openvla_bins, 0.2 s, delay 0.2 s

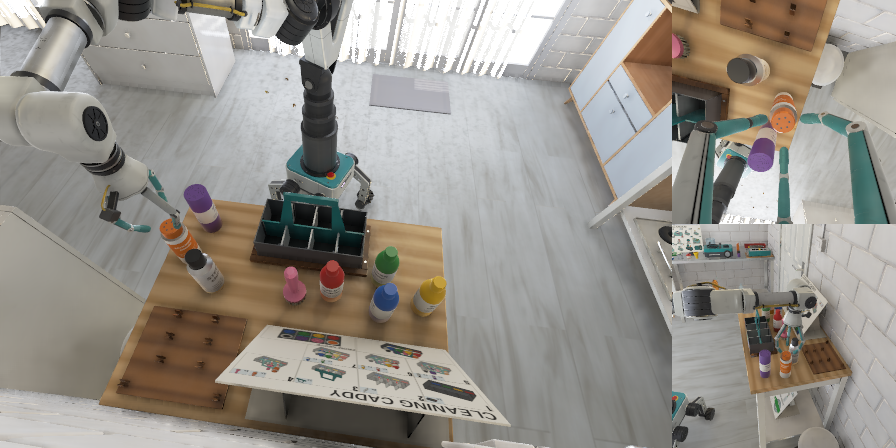R -381 -11 704, -4 44 90, -92 -37 14, 58, tips 0 -35 200, 31 17 200, -31 18 200. Base. Camera 782, 3 -54 -84

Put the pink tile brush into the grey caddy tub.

127 135 139 128 128 128 82 128 129 128 126 128 128 129 128 128 128 128 128
